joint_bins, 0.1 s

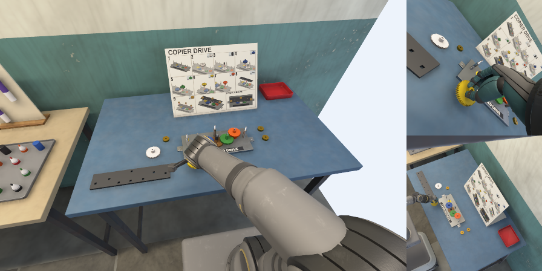R joints 2 -18 26 139 -24 23 44, 389 117 62, 5 -2 -100, 100 0 5, 7, tips 13 30 104, 20 49 104, 5 51 106. Torso joints 442. Base. Head -9 47. Camera 18 146 574, 68 -11 -73, -16 -99 0

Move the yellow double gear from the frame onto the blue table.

130 129 130 129 126 126 131 0 128 127 128 128 129 129 128 128 129 128 128 128 128 128 128
